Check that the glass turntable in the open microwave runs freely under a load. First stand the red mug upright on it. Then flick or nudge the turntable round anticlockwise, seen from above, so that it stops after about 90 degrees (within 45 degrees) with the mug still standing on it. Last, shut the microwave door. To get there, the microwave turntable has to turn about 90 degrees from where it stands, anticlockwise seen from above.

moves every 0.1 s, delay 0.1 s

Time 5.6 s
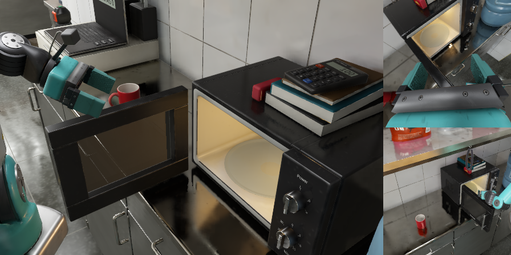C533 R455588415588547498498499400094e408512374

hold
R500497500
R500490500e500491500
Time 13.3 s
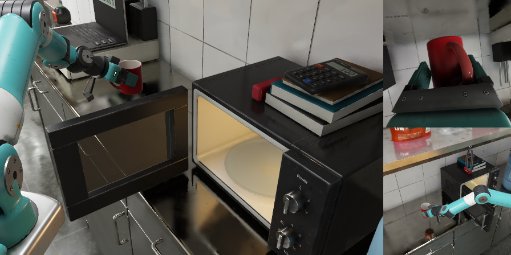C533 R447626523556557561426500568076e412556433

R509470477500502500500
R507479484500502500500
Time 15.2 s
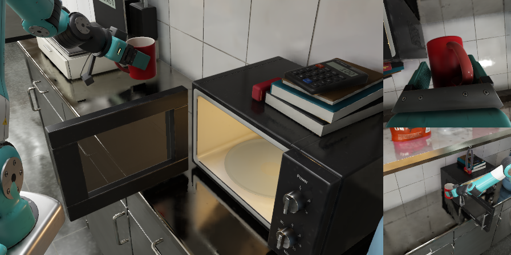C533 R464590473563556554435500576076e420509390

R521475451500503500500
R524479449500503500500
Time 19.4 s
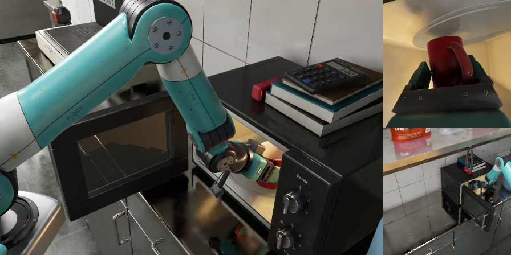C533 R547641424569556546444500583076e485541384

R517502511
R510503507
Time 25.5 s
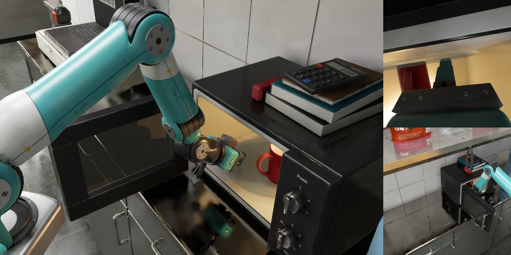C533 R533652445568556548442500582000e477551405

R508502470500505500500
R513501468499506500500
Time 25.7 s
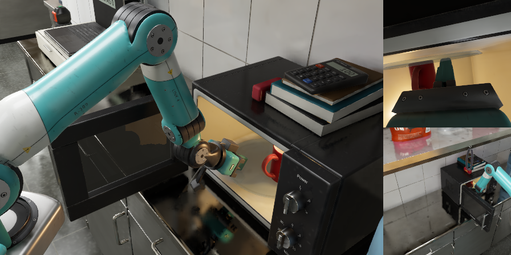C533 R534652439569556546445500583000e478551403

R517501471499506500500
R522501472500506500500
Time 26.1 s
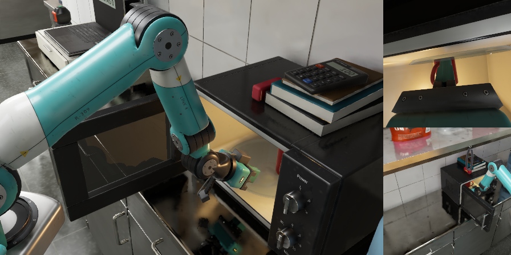C533 R543652426573556539453500588000e484550395

R525501487500505500500
R523501491500504500500
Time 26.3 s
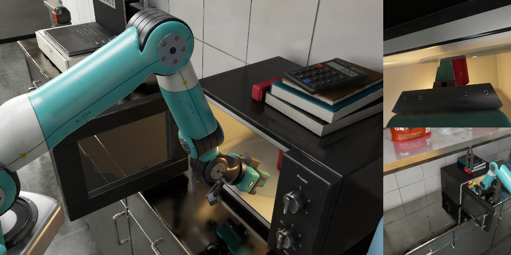C533 R548652423575556536456500590000e486551392

R518502494500503500500
R511502497499502500500
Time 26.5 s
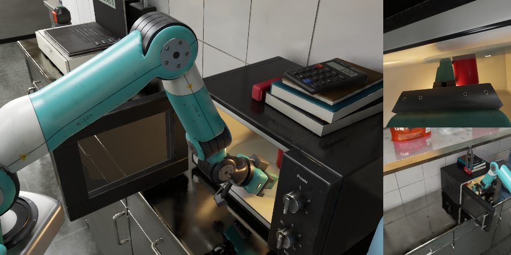C533 R552652422576556535458500591000e487552391

R506502498
R502502499500501500500
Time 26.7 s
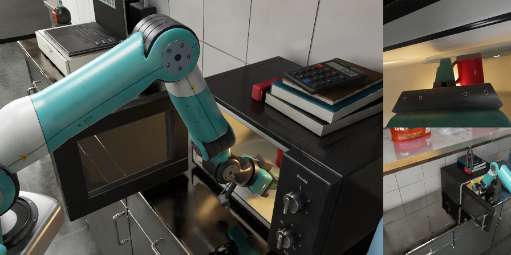C533 R553652421576556534459501591000e488553391

hold
hold
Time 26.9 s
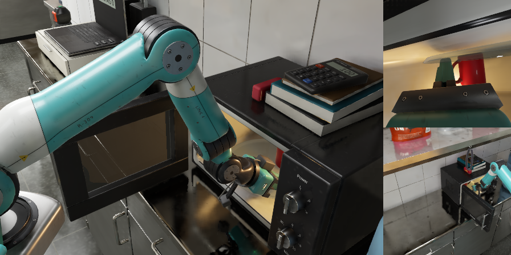C533 R554652421576555534460500592000e488553391

R498496499
R494491498
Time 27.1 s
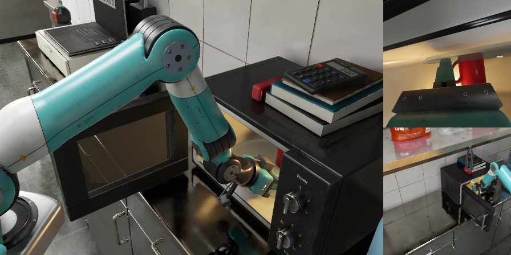C533 R553652421576556533460500592000e488552391

R485483497499499501500
R475478497499499502500
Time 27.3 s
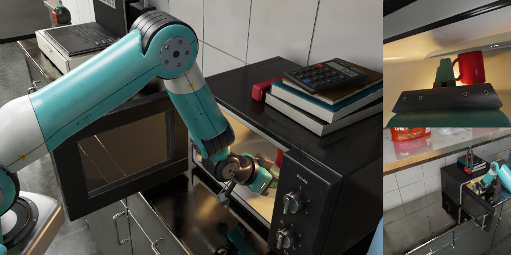C533 R551649420576556533459500591000e486549390

R465473497499499503500
R458470498499499503500
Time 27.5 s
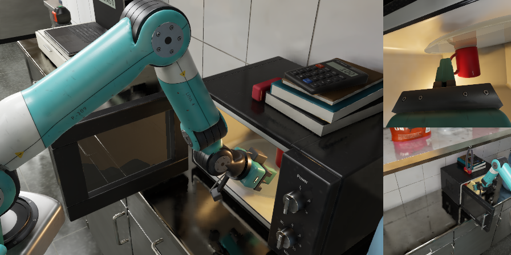C533 R546645420575557533459500591000e484545390

R454468499498498504500
R455468500497498505500
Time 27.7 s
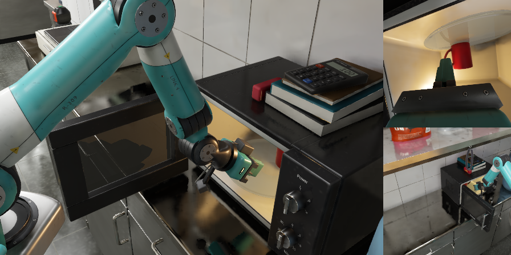C533 R537638419573559534458500591000e478537390

R455464502497498506500
R457463504496499507500
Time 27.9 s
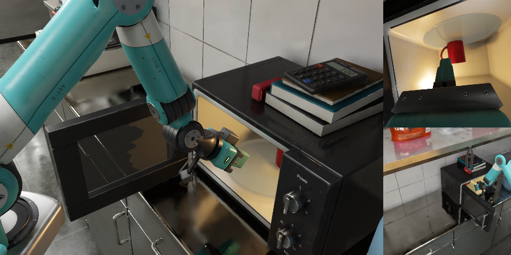C533 R527631419570563533457500590000e470529389

R458462505496499508500
R458462506496499509500
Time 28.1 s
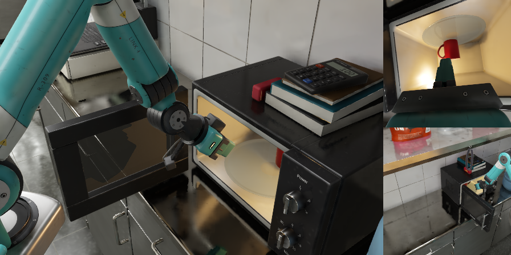C533 R519624420567567532456501590000e461521387

R459461507495499509500
R460461507495498509500
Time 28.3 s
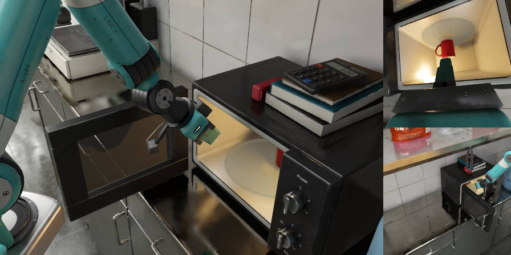C533 R510616421562572531455500589000e451514383

R459461507495498509500
R457461507495499509500
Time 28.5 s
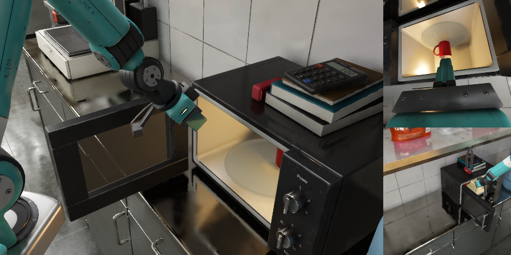C533 R502608423557577529454500589000e441508378

R455465511495499509500
R453470513496499509500
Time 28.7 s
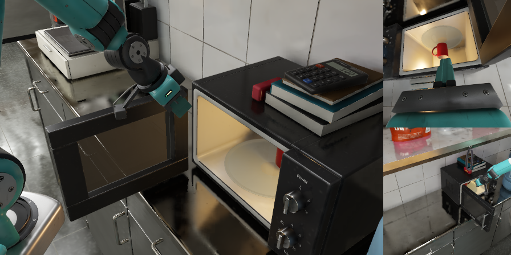C533 R490598425550582526453501588000e429503369

R451480518496500508500
R450488522496501507500
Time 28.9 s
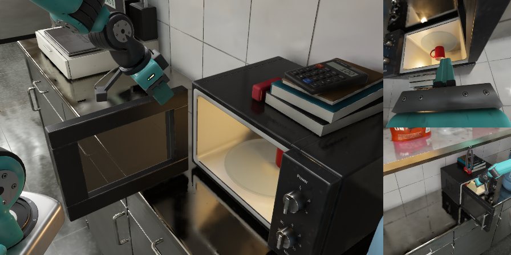C533 R483594427546585525453500588000e426502367

R450496525497501506500
R452502525497500506500
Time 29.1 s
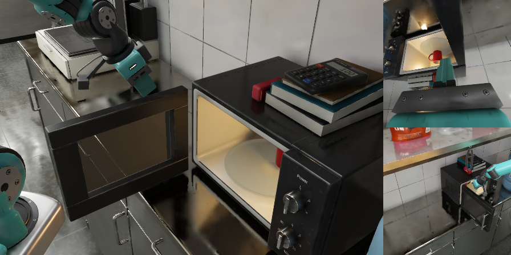C533 R472592432543588522454501589000e423502366

R461511521498500505500
R472519516499500503500
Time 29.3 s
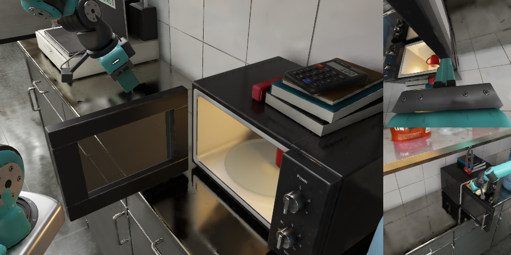C533 R463593437539590520454501589000e422502368

R486527508499499502500
R497531503
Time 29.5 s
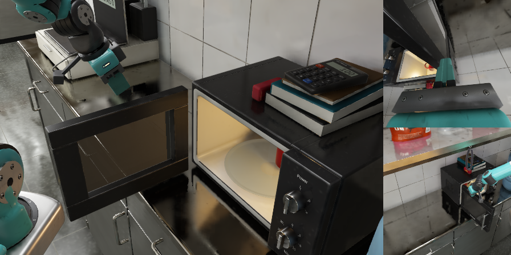C533 R458598440538590519454500589000e421503372

R502525499500498501500
R502516498
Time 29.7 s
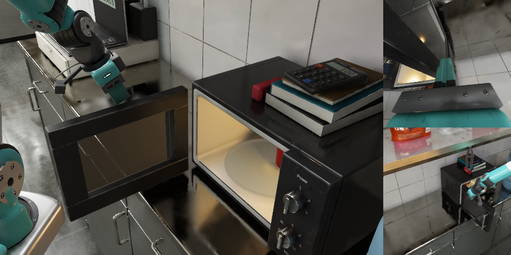C533 R458604440537591519453501588000e422504377

R502508498
R501503500
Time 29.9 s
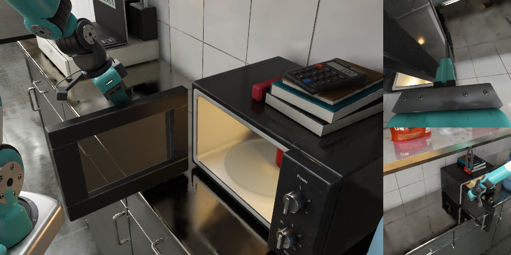C533 R458607440536591520452500588000e423505379

hold
hold
R503499496
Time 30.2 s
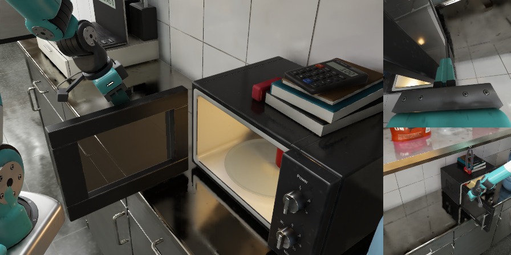C533 R458607440536591520452500588000e423505380

R506499491500499499500
R510499485501497499500
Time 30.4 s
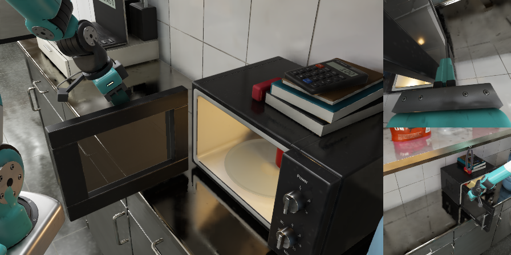C533 R459607439536591520452500588000e423505379

R513500481501496499500
R516501478
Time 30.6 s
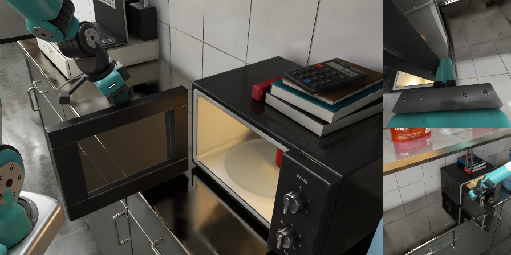C533 R461607436537590522449500586000e424504376

R516501479500501499500
R518501479501506499500
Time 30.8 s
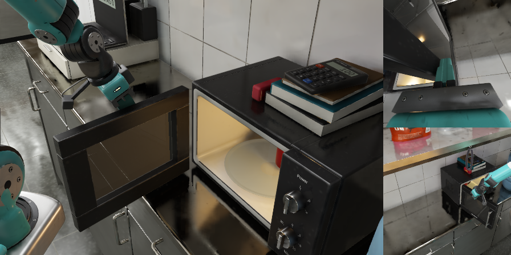C533 R465607431537590522448500586000e425504373

R522501477501511498500
R527501472500514498500
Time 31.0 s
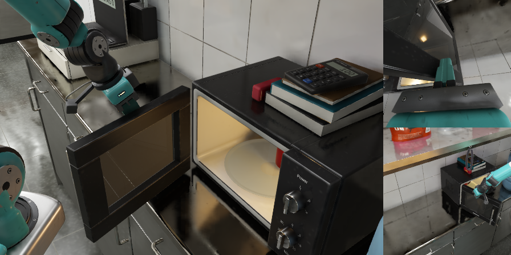C533 R467607428538590522451500587000e425503373

R531501469500515498500
R535501465501515498500
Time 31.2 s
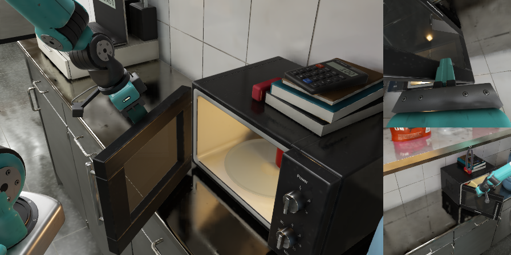C533 R474608421542589517462500593000e427503371

R537502463501515498500
R535501466500513499500
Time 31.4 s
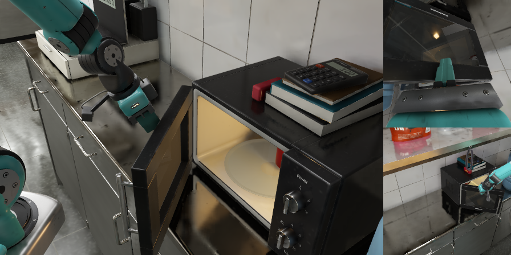C533 R480608415544589514470500596000e428503370

R532501470500511499500
R529500474500505499500
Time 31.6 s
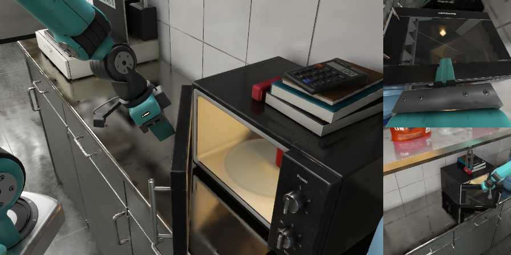C533 R489608406546588509482500598000e432503369

R529500476500499499500
R533500477500493499500
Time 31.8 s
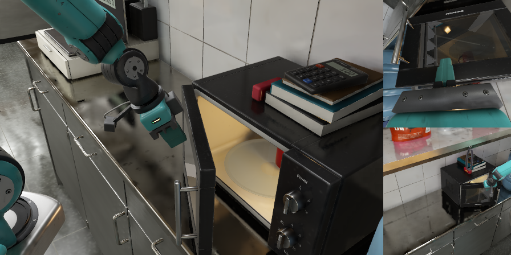C533 R495609401547588508484500599000e434504367

R536501478500489498500
R537501481500487498500
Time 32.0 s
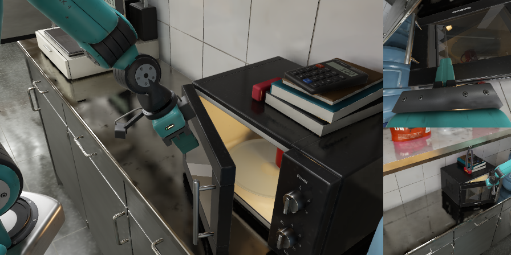C533 R500609397547588510480500598000e436504366

R535500486500486499500
R532500493500487499500
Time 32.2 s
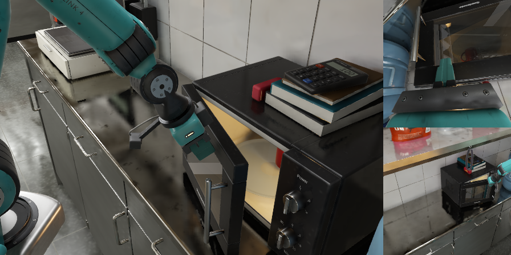C533 R510609392547587515469500595000e443505364

R530500498500489499500
R525500503500490500500
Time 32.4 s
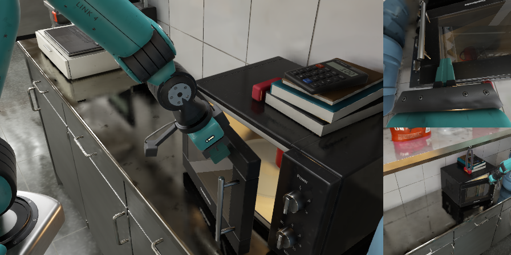C533 R515609391546587519462500592000e445506363

R521500505500492500500
R516500506501495500500
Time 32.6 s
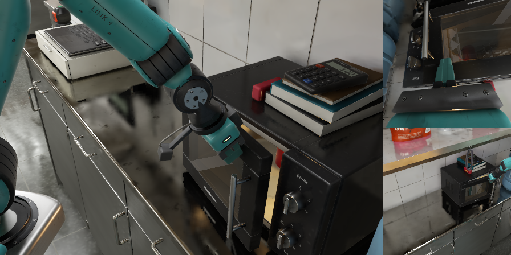C533 R522609392544587523454500589000e451508363

R512500506501497499500
R511500506
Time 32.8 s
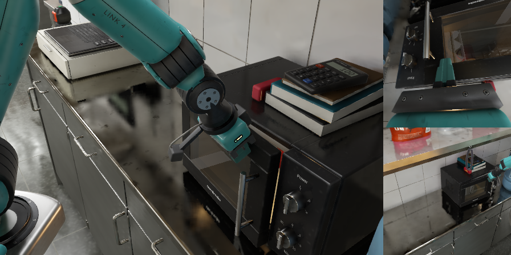C533 R524609393543587524452500587000e452509363

R511500506500500500500
R512500507
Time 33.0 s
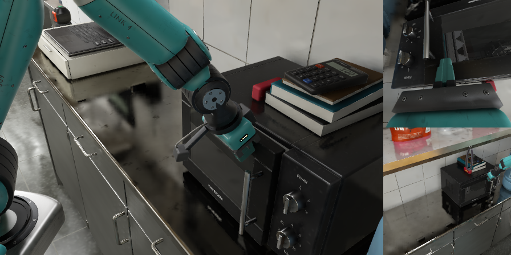C533 R526609393544587525450500587000e454509363

R513500507
R512500507
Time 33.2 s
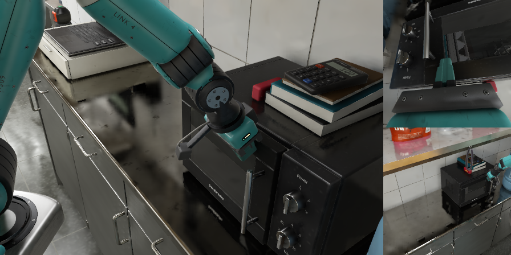C533 R527609394542587524450500587000e455510364

R510500505
hold
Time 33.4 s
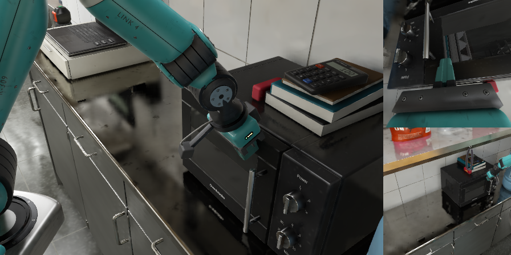C533 R528609395542587525450500587000e456510364

hold
R503499500
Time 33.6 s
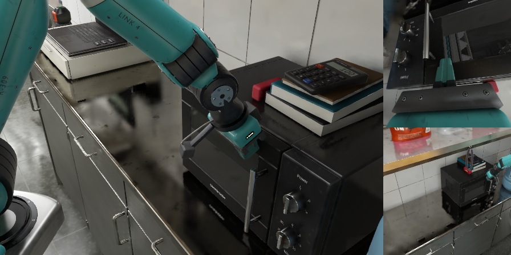C533 R528609395542587525450500587000e456510364

R497498497500501498540
R486493490500501499540
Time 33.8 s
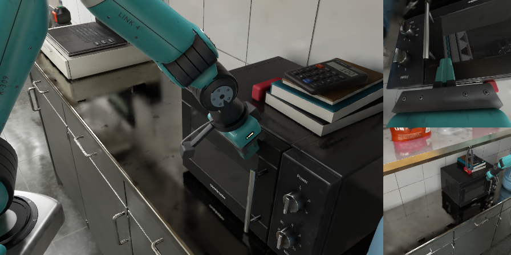C533 R528609395543587525450500587000e455510364

R475488484500500500540
R473480482500500500540
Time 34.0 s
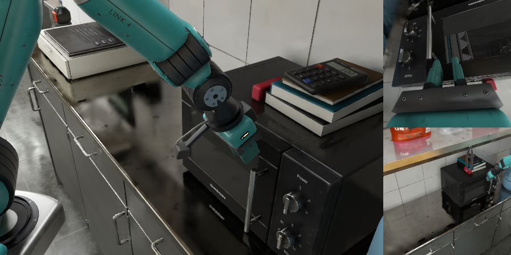C533 R525607392543587524451500587034e453509363

R476477484500500500540
R482481488500500500532
